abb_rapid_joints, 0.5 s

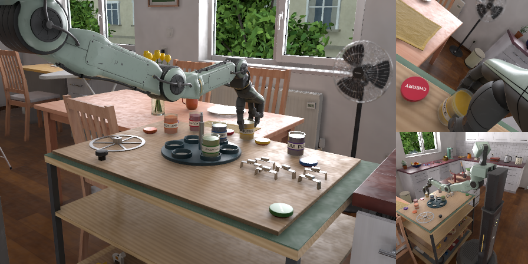R joints -2 61 38 0 -62 0, 920 43 71, 0 0 -100, 100 3 0, 50, tips 20 20 149, 31 89 150, 8 89 150, -13 49 77. Torso joints 591. Base. Camera -305 -811 457, 71 65 -27, 67 -74 1
MoveAbsJ [-1.6,61.4,37.6,0.1,-62.1,-0.1], vmax, fine, tool0;
g_MoveTo 49.7;
Set_thumb [19.6,20.3,148.7];
Set_index [30.8,89.0,149.8];
Set_middle [7.8,89.3,149.6];
Set_ring [-13.2,48.7,77.3];
Set_torso [590.6];
Set_base [0.0,0.0,0.0];

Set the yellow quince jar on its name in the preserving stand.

MoveAbsJ [-1.1,55.2,55.4,-2.6,-73.7,4.1], vmax, fine, tool0;
g_MoveTo 34.0;
Set_thumb [21.6,44.3,143.7];
Set_index [29.2,75.9,147.8];
Set_middle [7.9,76.3,146.6];
Set_ring [-13.2,48.7,71.6];
Set_base [0.1,0.0,0.0];
